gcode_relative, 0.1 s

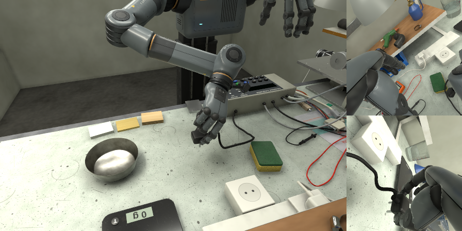R 605 -262 104, -4 -53 -85, 95 -28 13, 16, tips 16 24 123, 26 69 125, 6 45 63, -13 42 56. L 530 -33 349, 0 0 -100, -100 0 0, 96, tips 17 13 122, 29 -106 123, 6 -107 125, -18 -107 121. Camera 1016 -446 488, -79 21 -58, 28 96 -3

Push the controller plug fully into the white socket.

T1 G91 G1 X6.6 Y5.1 Z5.8 A0.0 B-0.4 C6.2 S1.1
